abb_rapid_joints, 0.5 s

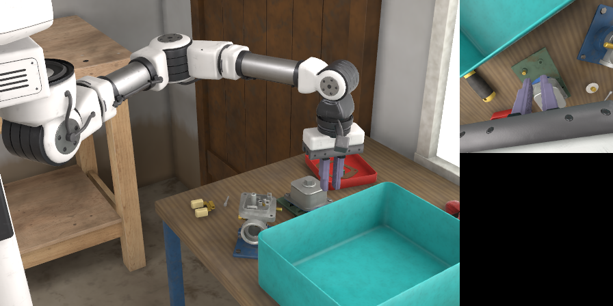R joints -32 93 89 95 87 91 43, 753 -147 100, -1 1 -100, -96 29 1, 15. Torso joints 620. Base. Camera 25 -997 758, 44 76 -47, 86 -52 -3
MoveAbsJ [-31.7,92.7,89.2,95.4,86.9,91.2,43.2], vmax, fine, tool0;
g_MoveTo 14.7;
Set_torso [620.4];
Set_base [0.0,0.0,0.0];

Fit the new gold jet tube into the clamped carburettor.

MoveAbsJ [-28.7,89.5,93.0,88.7,90.9,87.3,42.1], vmax, fine, tool0;
Set_base [0.1,0.0,0.0];
